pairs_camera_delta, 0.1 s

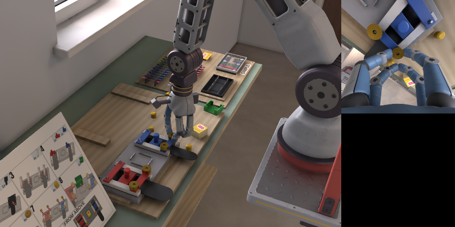R 21 61 1402, -7 83 56, -39 -54 75, 17, tips 18 -17 145, 18 16 146, -18 5 145, -18 -4 145. Camera 899, 6 -83 -56

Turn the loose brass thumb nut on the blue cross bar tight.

position x=+2 y=+3 z=-2 rotation rx=-1.0 ry=+8.4 rz=+5.3 grip=-15 thumb thumb_x=+0 thumb_y=+26 thumb_z=-14 index index_x=+0 index_y=-41 index_z=-26 middle middle_x=+0 middle_y=-36 middle_z=-28 ring ring_x=+0 ring_y=+37 ring_z=-28
